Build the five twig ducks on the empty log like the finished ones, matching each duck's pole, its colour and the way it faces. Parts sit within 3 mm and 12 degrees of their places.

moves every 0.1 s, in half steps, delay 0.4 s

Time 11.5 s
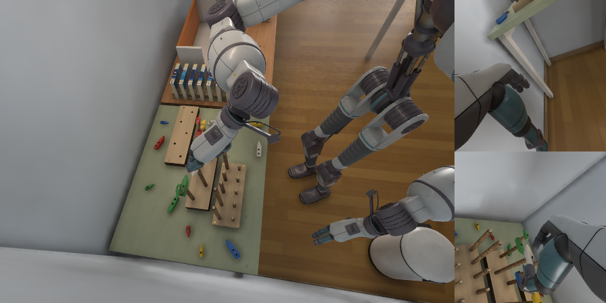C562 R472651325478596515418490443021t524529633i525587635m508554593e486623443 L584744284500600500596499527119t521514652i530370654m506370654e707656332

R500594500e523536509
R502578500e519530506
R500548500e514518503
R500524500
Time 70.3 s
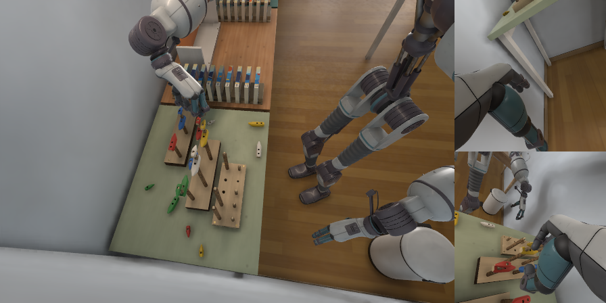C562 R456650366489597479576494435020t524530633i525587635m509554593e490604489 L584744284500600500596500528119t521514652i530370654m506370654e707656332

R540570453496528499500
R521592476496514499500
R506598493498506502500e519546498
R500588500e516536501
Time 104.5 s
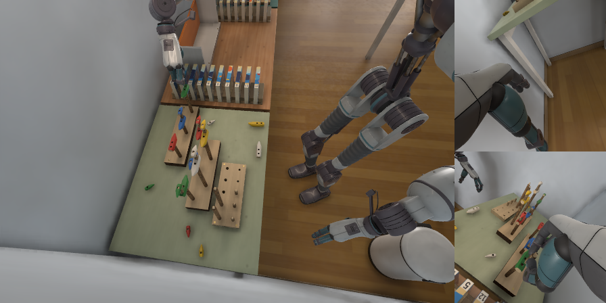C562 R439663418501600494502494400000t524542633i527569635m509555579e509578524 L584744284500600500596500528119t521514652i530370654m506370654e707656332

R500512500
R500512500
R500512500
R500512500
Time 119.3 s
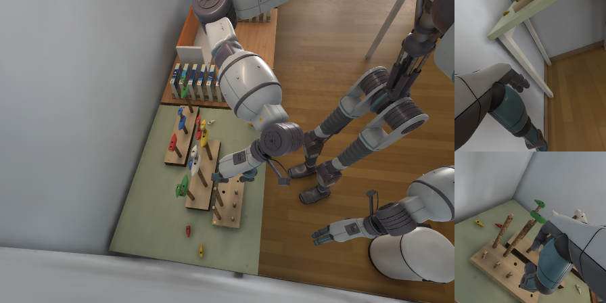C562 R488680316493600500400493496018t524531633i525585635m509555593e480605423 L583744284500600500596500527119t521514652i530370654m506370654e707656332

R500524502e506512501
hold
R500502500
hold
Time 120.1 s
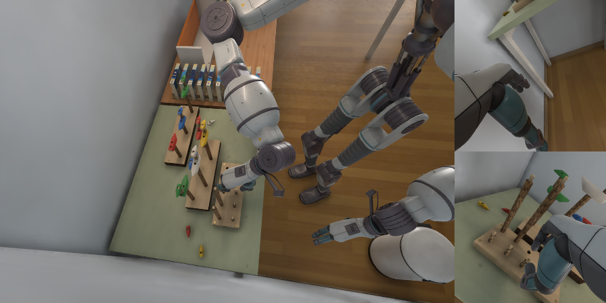C562 R488700316493600500400493496018t524531633i525585635m509555593e484614422 L584744284500600500596500527119t521514652i530370654m506370654e707656332

R500532500t500503500i501495500
R500530500t500502500i501495500
R500522500e503508496
R500516500t500502500i500496500e501502496
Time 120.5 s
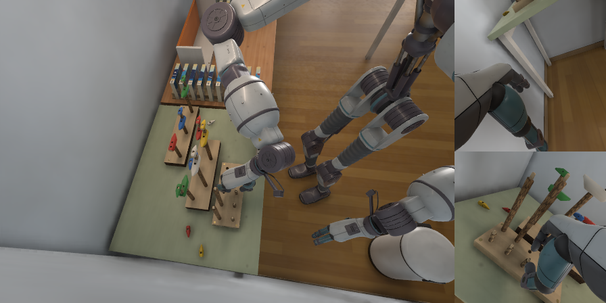C562 R488702316493600499400493496014t524534633i526582635m509555593e484614422 L584744284500600500596500527119t521514652i530370654m506370654e707656332

Rt500503500i500496500
Ri500496500
Rt500503500i501495500
Rt500504500i501495500
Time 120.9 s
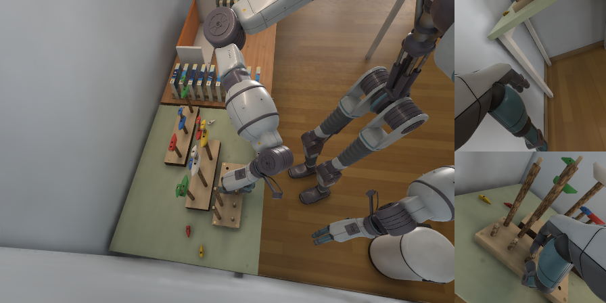C562 R488708316493600499400493496009t524536633i527577635m509555593e485618422 L584744284500600500596499528119t521514652i530370654m506370654e707656332

Rt500504500i501495500
Rt500501500i500498500
Ri500499499m500500499
Rt500503498i500497498m500500496
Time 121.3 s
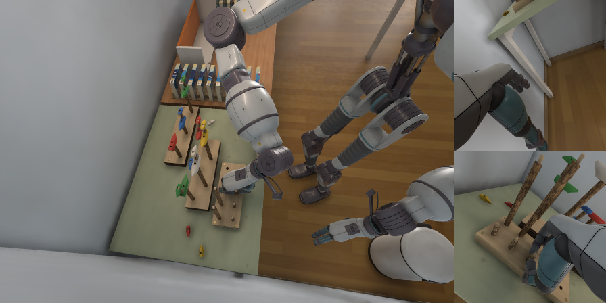C562 R488708316493600499400493496002t524540633i527571635m509555593e485618422 L584744284500600500596500528119t521514652i530370654m506370654e707656332

Rt501505497i501496497
Rm500500496
Rt501506498i501495498m500500496
Rt500505499m500500496
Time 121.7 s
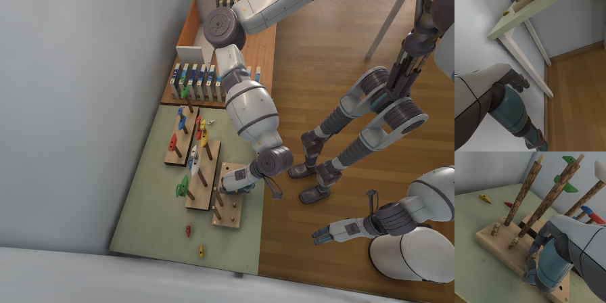C562 R488708316493600499400493496001t524541633i527570635m509555592e485618422 L584744284500600500596500528119t521514652i530370654m506370654e707656332

Rm500500496
R500498500m500500496
R500492500
R500482500t501505498m500500496
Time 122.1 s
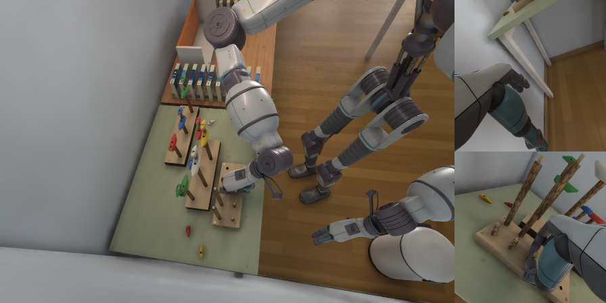C562 R488708316493600499400493496000t525542632i528569635m509555587e485618422 L584744284500600500596500528119t521514652i530370654m506370654e707656332

R500456500
R500430500e485464505
R500406500m500501498e480448506
R500396500e480444506
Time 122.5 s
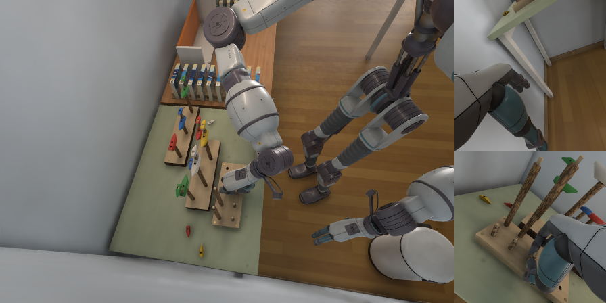C562 R488707316493600499400493496000t524542633i527569635m509555583e485617422 L584744284500600500596500528119t521514652i530370654m506370654e707656332

R500390500e480444506
R501390504e482444507
R501390515e482442517
R500388531e481440531
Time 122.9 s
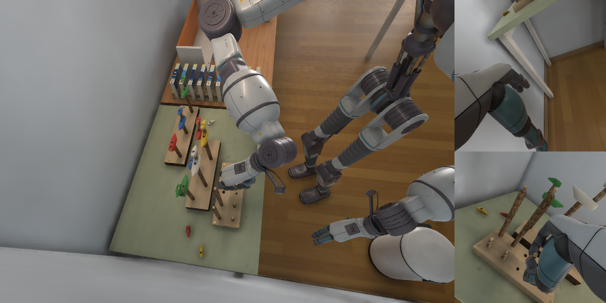C562 R488692316493600498400493496000t524542633i527569635m509555579e482611423 L584744284500600500596500528119t521514652i530370654m506370654e707656332

R493392556e480440555
R480398576e482438578
R462414584e489442594
R442438582e496452599
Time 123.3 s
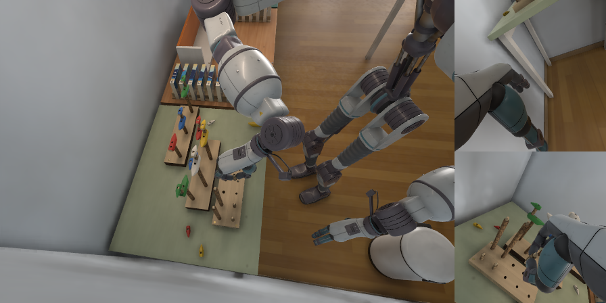C562 R488666319493600498400493496000t524542633i527569635m509556579e477596427 L584744283500600500596500527119t521514652i530370654m506370654e707656332

R417468575e502466600
R396490566e507478595
R374512557e511490586
R357530550e512500572
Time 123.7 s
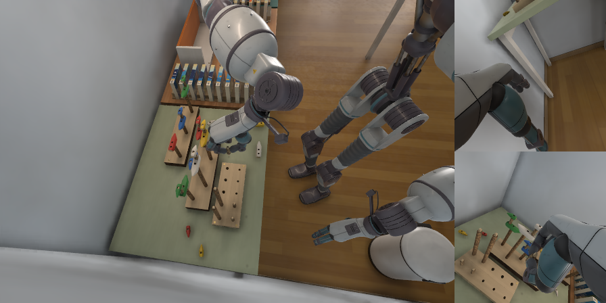C562 R483649333493600498400493496000t524542633i527569635m509556579e475587440 L584744284500600500596500527119t521514652i530370654m506370654e707656332

R342560543e512516551
R344582533e508530528
R375588521e507538508
R416580511e505538495
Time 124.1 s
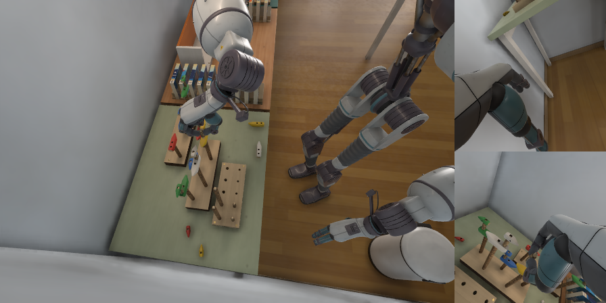C562 R457649348494600499400494496000t524542633i527569635m509556579e477582463 L584744284500600500596500527119t521514652i530370654m506370654e707656332

R458554504499500504500e504526493
R488530500
hold
hold
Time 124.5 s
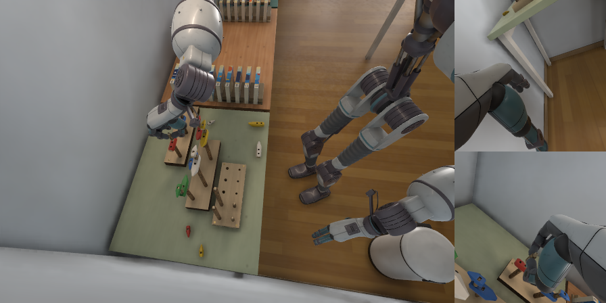C562 R432664353495600500400495496000t524542633i527569635m509556579e478586467 L584744284501600500596499528119t521514652i530370654m506370654e707656332

hold
R500504500
hold
hold
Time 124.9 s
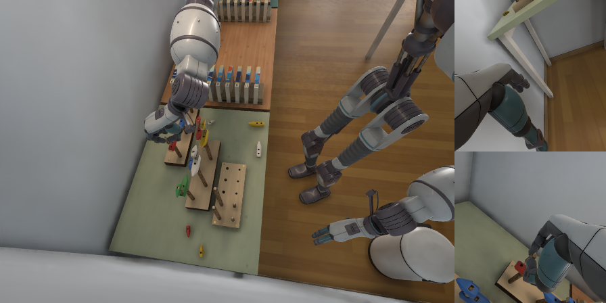C562 R429669353493600500400493496000t524542633i527569635m509556579e478590466 L584744284500600500596500528119t521514652i530370654m506370654e707656332

R500502500500502500500
R500508500502504502500
R500512500503506505500
R500512500503506505500
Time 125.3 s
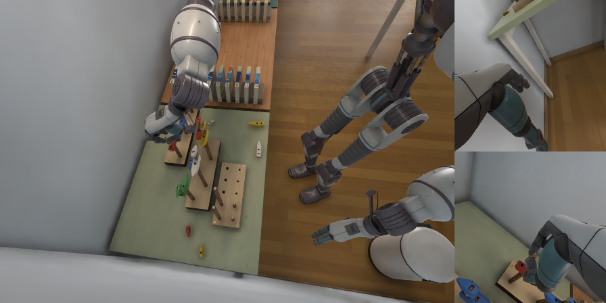C562 R429670353493600500400493496000t524542633i527569635m509556579e478590466 L584744284500600500596500528119t521514652i530370654m506370654e707656332

R500510498501506504500
R500512500
R500514500
R500512500
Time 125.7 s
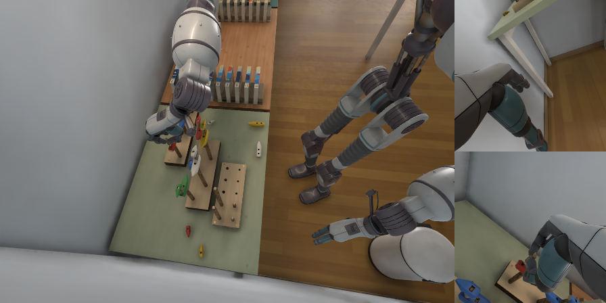C562 R429672353491600501400491499000t524542633i527569635m509556579e478591465 L584744284501600500596499528119t521514652i530370654m506370654e707656332

R500512498
R500512500
R500510500
hold
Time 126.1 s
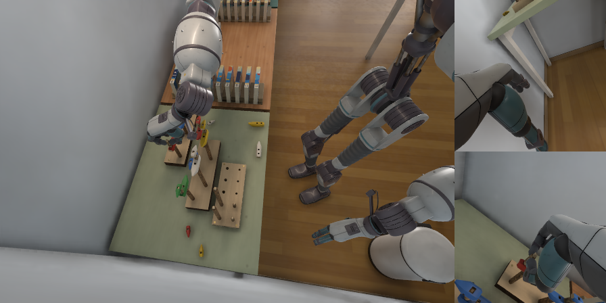C562 R429674353490599502401490501000t524542633i527569635m509556579e478593463 L584744284500600500596500528119t521514652i530370654m506370654e707656332

hold
hold
hold
Rt502505499
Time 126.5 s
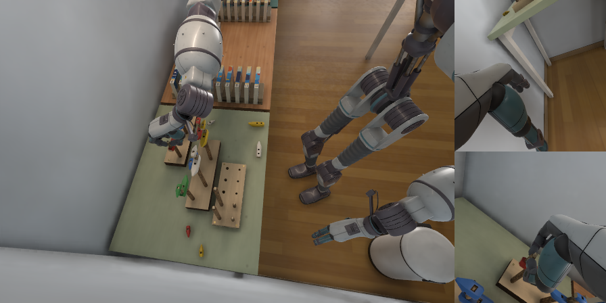C562 R429676353490599502401490501000t524542633i527569635m509556579e479594463 L584744284500600500596500528119t521514652i530370654m506370654e707656332

R500498500t501502499i500498499
Rt499500500i500499500
Rt500499500i500501500
hold
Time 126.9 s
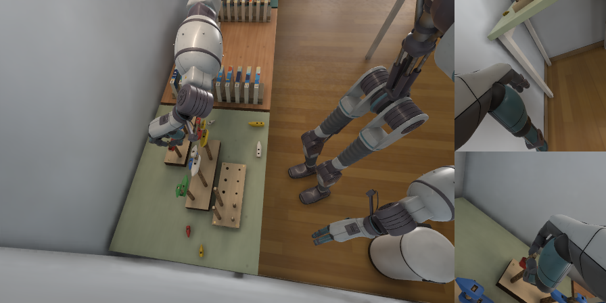C562 R429676353490599502401490501000t524542633i527569635m509556579e479594463 L584744284500600500596500528119t521514652i530370654m506370654e707656332

Rt500499500i500501500
Rt500498500i500502500
R500494500t500494500i499506499m500500501
R500480500t500491500i498512499m500499507e496484501
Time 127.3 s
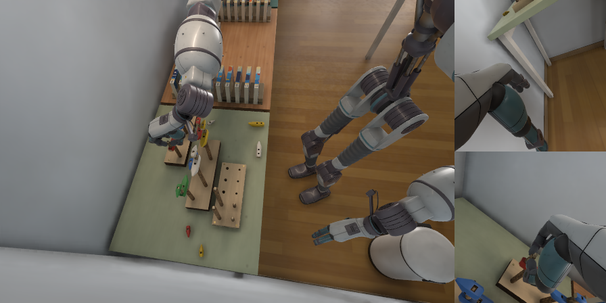C562 R429676353490599502401490501002t524541633i527570635m509556579e479594463 L584744284500600500596500528119t521514652i530370654m506370654e707656332

R500452500t500490500i498513500m500500507e495470505
R502428498t500492501i499510500m500500507e494460507
R506406491500498500500t500497500m500500507e495452503
R517402479500496498500i500502500m500499506e493450494
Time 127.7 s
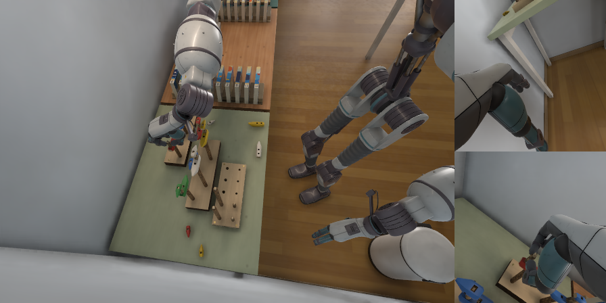C562 R429674353490599502401490501010t524535633i526577635m509555581e478593463 L584744284500600500596500527119t521514652i530370654m506370654e707656332

R534400452500492498500t500501500m500499505e489452475
R552412427500488498500t500501500e487460452
R569436404500486498500e488472430
R575458393500484498500e491482416
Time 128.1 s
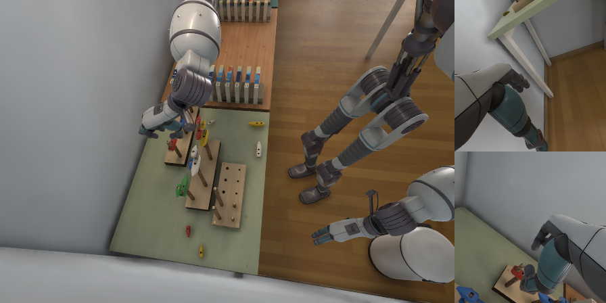C562 R430660352489599501401489500021t524529633i525586635m509555589e478587464 L584744284500600500596500528119t521514652i530370654m506370654e707656332

R580488390501484496500e492498409
R578502392501484496500e497506407
R578526392498482498500e502520404
R578548392498482498500e506532403
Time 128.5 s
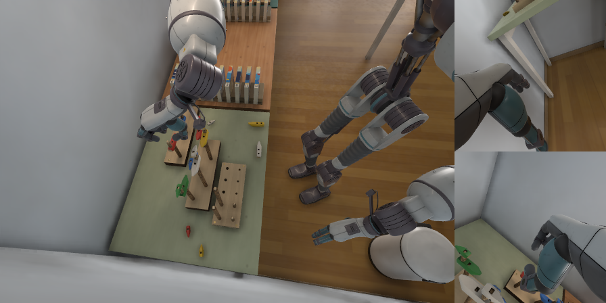C562 R443643333491600500401491490020t524530633i525587635m509554593e475578451 L584744284500600500596500528119t521514652i530370654m506370654e707656332

R575578395498484498500e512548404
R569592402498484498500e519556410
R552588425498488500500e521554431
R536578452498492500500e516546454
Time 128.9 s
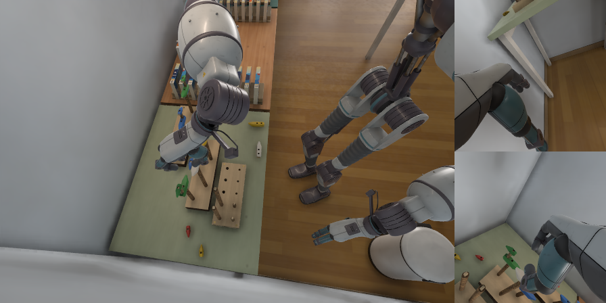C562 R457645313492600499402492480020t524530633i525587635m509554593e474579436 L584744284501600500596499527119t521514652i530370654m506370654e707656332

R517552477
R506526493
R498508500
R500504502
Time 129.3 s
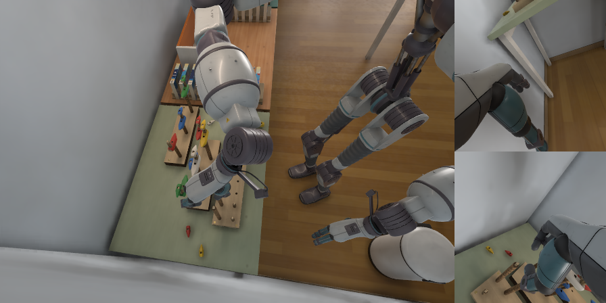C562 R470663295494600499405494471020t524530633i525587635m509554593e478589418 L584744283501600500596499528119t521514652i530370654m506370654e707656332

hold
hold
R500510500t500502500i500499500
R500522500t500505500i500495500
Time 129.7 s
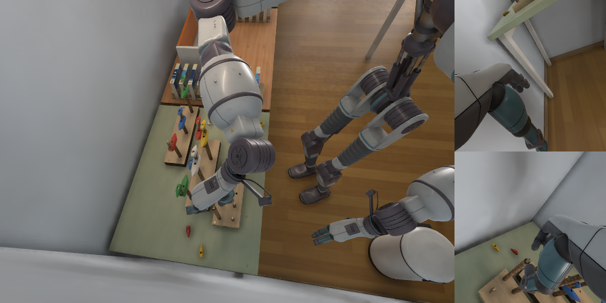C562 R472668293494600498405494470020t524530633i525587635m509554593e479594415 L584744284500600500596500527119t521514652i530370654m506370654e707656332

R500532500
R500530500i500495500
R500524500t500502500i500495500
R500514500
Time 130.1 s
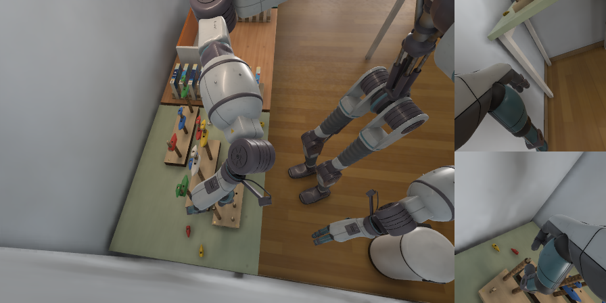C562 R472670293494600498405494470018t524531633i525585635m509554593e479595415 L584744284500600500596500528119t521514652i530370654m506370654e707656332

R500506500t500502500i500495500
Rt500503500i500495500e500494500
hold
Rt500503500i500495500
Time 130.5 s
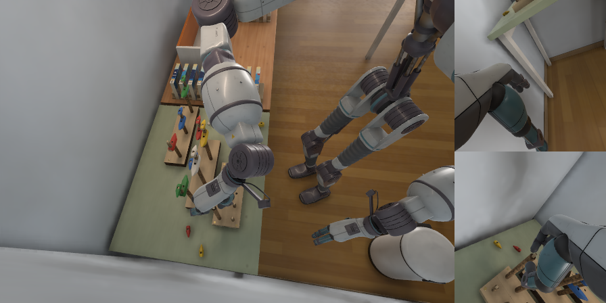C562 R472675293494600498405494470011t524535633i526579635m509554593e480598414 L584744284500600500596500528119t521514652i530370654m506370654e707656332

R500502500t500503500i500495500
Rt500504500
Rt500500499i500499500
Rt500502498i500498498m500500499
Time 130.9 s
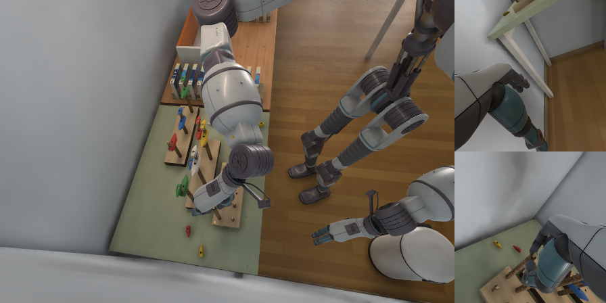C562 R472676293494600498405494470005t524538634i527574635m509554593e480598414 L584744284500600500596500527119t521514652i530370654m506370654e707656332

Rt501504497i501496497m500500496
Rt501506497i501495497
Rt501505498m500500496
Rt501506498i501494498m500500496
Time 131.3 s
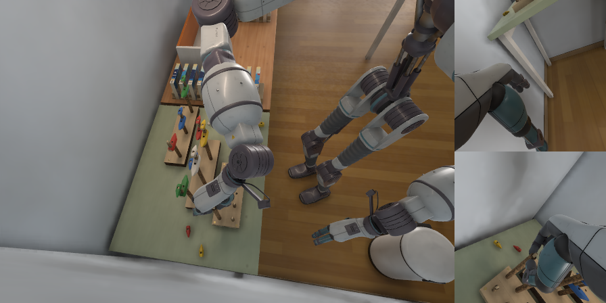C562 R472676293494600498405494470003t524539633i527572636m509554592e480598414 L584744284500600500596500528119t521514652i530370654m506370654e707656332

Rm500500496
Rm500500496
R500494500m500500496
R500484500
